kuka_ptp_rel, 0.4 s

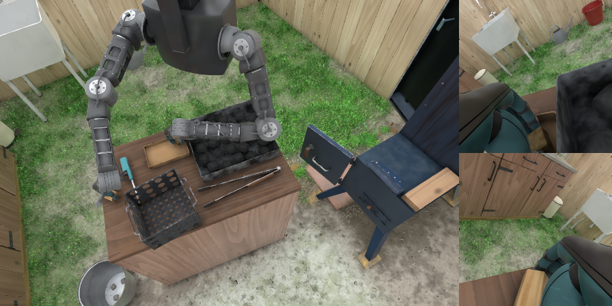R joints 77 4 -108 38 -111 94 -44, 643 -177 844, 0 1 -100, -9 -100 -1, 48, tips 15 16 124, 21 79 125, 4 78 125, -12 73 122. L joints 28 30 -63 117 64 -73 -44, 285 -21 846, 0 0 -100, 36 93 0, 23, tips 15 -27 124, 20 -65 125, 4 -65 126, -12 -59 122. Torso joints 380. Base. Camera 844 560 1870, -47 -26 -84, -37 92 -8

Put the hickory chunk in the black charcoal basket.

R: PTP_REL {A1 5.92, A2 4.72, A3 1.48, A4 9.92, A5 1.65, A6 5.53, A7 1.93}
R: GRIP(33.5)
L: PTP_REL {A1 5.74, A2 -1.06, A3 4.46, A4 7.56, A5 4.20, A6 -7.49, A7 10.26}
L: GRIP(8.3)
